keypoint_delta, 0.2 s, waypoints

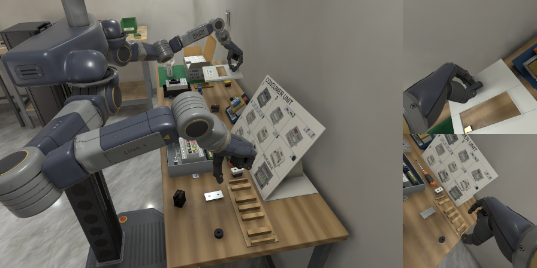R 59 433 472, 0 100 0, 82 0 57, 38, tips 11 9 124, 20 79 124, 6 46 63, -11 43 56, -22 42 51. L 158 476 1346, -11 99 -1, -99 -11 -9, 9, tips 15 -34 125, 24 -57 126, 7 -58 125, -10 -42 56, -22 -42 51. Base. Camera 656, -2 56 83, 100 4 0

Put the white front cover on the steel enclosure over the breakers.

R495498499505501504498500498t500500500i500500500m500500500r500500500l500500500 L496497500509501501491499499t502478492i498509496m500508496r500500500l500500500 B466509499
